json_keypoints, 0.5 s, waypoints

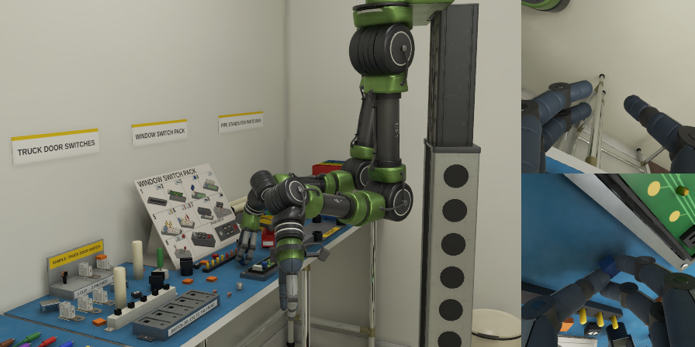R 481 30 19, 17 32 -93, -48 85 21, 0, tips 0 -7 143, 12 14 148, -12 -2 142. L 271 521 73, 0 0 -100, -22 98 0, 29, tips 0 24 145, 12 -23 146, -12 -23 146. Base. Camera 125 1670 545, 17 -97 -16, -98 -17 -1
{"right": {"points": [460.8, -8.9, 131.1, 485.9, 21.0, 17.2, 476.2, 38.0, 21.3], "thumb": [0.0, -7.0, 143.2], "index": [11.5, 14.5, 147.8], "middle": [-11.5, -2.2, 141.8]}, "left": {"points": [270.8, 521.0, 192.7, 265.5, 544.9, 72.7, 276.5, 496.7, 72.8], "thumb": [0.0, 23.7, 145.2], "index": [11.5, -22.8, 146.3], "middle": [-11.5, -22.8, 146.3]}, "base": [0.0, 0.0, 0.000]}

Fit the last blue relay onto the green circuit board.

{"right": {"points": [461.8, 7.3, 154.4, 466.6, 46.4, 40.6, 455.6, 61.7, 47.1], "thumb": [0.0, 14.0, 131.2], "index": [11.5, -14.3, 133.2], "middle": [-11.5, -12.2, 136.3]}, "left": {"points": [270.8, 521.1, 192.6, 265.5, 545.0, 72.6, 276.5, 496.8, 72.7], "thumb": [0.0, 23.7, 145.1], "index": [11.5, -23.1, 146.3], "middle": [-11.5, -23.1, 146.3]}}
